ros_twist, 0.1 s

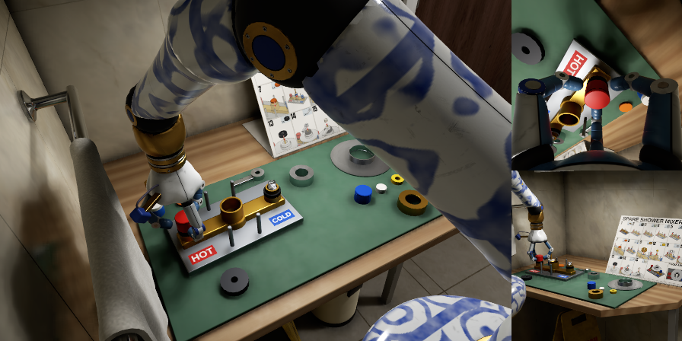R 553 222 69, 1 0 -100, 99 14 1, 43, tips 0 -29 133, 26 15 132, -25 14 132. Camera 76 300 566, 69 -34 -64, -48 -87 -6

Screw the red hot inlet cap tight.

twist: {linear: {x: 0.004, y: -0.004, z: 0.005}, angular: {x: -0.05, y: -0.01, z: 2.11}}
gripper: {position: 0.042}
thumb: {thumb_x: 0.000, thumb_y: 0.000, thumb_z: 0.000}
index: {index_x: 0.000, index_y: 0.000, index_z: 0.000}
middle: {middle_x: 0.000, middle_y: 0.000, middle_z: 0.000}
